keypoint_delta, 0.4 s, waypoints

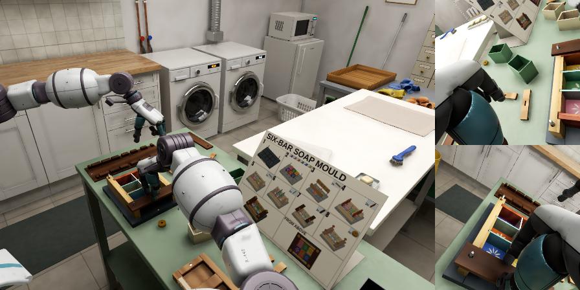R -194 639 738, -4 100 -2, -64 0 77, 6, tips 21 41 153, 24 78 155, 9 56 79. L -234 595 997, 0 100 0, -98 0 22, 77, tips 22 10 153, 22 -121 155, 8 -54 93. Base. Camera 728, 2 52 86, 100 -4 0

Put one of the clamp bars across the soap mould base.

R500499500506499492494499508t501492500i499506500m500498512 L519506523517500489480500512t500483501i499510499m500500500 B500500500
